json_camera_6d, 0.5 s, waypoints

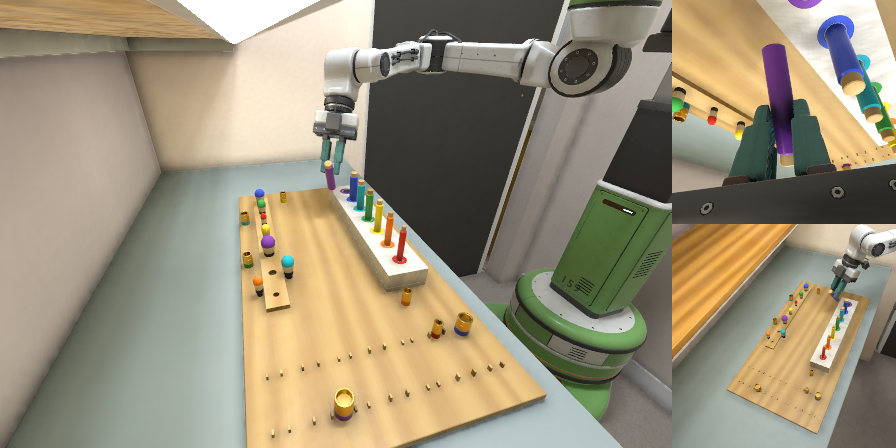R -13 -128 696, -14 98 11, 98 16 -15, 18. Camera 1293, 1 -86 -51
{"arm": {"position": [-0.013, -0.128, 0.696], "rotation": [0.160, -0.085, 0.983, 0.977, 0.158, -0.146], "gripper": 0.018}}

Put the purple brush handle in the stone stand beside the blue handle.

{"arm": {"position": [0.014, -0.150, 0.733], "rotation": [0.134, 0.301, 0.944, 0.972, 0.146, -0.185], "gripper": 0.000}}
